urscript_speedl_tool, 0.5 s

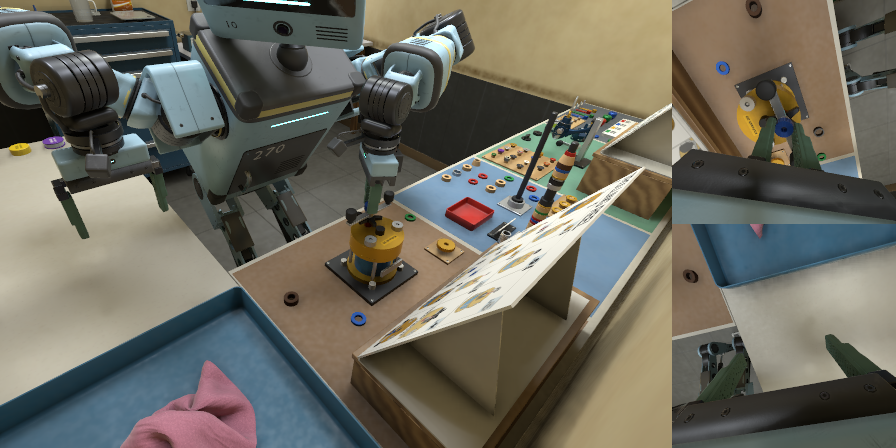R -319 367 475, 0 100 0, -75 0 -66, 110. L 97 409 612, 0 100 0, -13 0 99, 24. Base. Camera 577, 4 61 79, 100 -6 0

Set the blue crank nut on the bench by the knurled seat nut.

speedl(in_tool([0.000, 0.000, 0.000, 0.00, 0.00, 0.00]), a=5) # right
rq_move(0) # right
speedl(in_tool([0.001, 0.000, -0.002, 0.00, 0.00, -0.61]), a=5) # left
rq_move(222) # left
set_base([0.000, 0.000, 0.000])
